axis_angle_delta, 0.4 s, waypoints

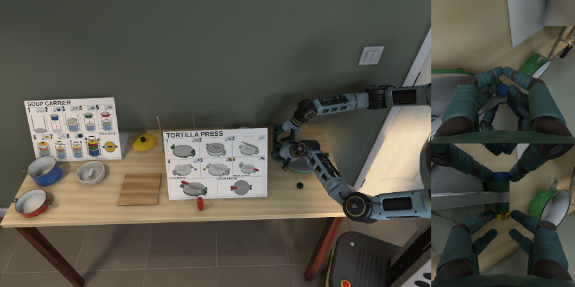R 640 -141 63, 42 11 -90, 89 17 43, 24, tips 19 -20 131, 19 20 131, -19 18 130, -19 -18 130. L 624 -49 57, 60 -31 -74, 80 17 58, 0, tips 18 6 130, 19 -7 130, -19 -17 131, -19 17 131. Base. Camera 447 894 1080, 32 -63 -71, -90 -43 -4

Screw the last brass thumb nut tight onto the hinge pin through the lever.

right position: -0.2 0.0 -0.1; rotation: 0.20 -0.98 0.01 21.6; gripper: 2.5; thumb: 0.0 0.0 0.1; index: 0.0 0.1 0.0; middle: 0.0 0.1 0.0; ring: 0.0 -0.1 0.0
left position: 0.0 0.0 0.0; thumb: 0.0 -0.2 -0.1; index: 0.0 0.2 -0.1; middle: 0.0 0.5 -0.1; ring: 0.0 -0.5 -0.2
base: 0.0 0.0 0.0
